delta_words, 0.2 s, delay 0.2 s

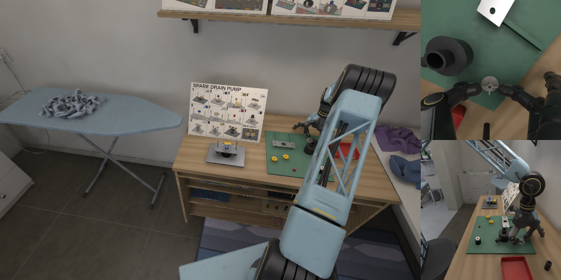R 574 817 814, 0 100 0, -34 0 94, 30, tips 0 -30 158, 30 112 166, 0 23 160, -30 113 166. Camera 1639, 0 71 70, 100 0 0

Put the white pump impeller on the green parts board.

R down 1 tipaway 0 open 6t500496500i500500500m500504500r500501500
